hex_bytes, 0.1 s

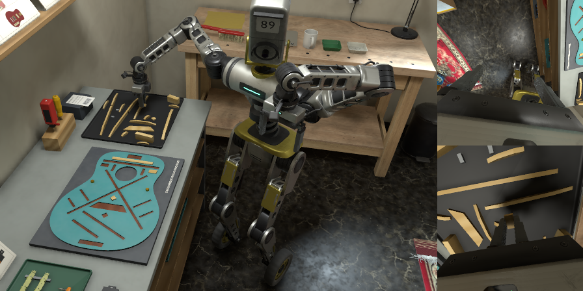R -336 1116 1663, 0 100 0, 18 0 98, 17. L 200 756 956, 0 100 0, -76 0 64, 110. Base. Camera 1181, 2 64 77, 100 -3 0

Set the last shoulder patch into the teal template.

8156F07D8800800800FFF800800800800800800000800800800
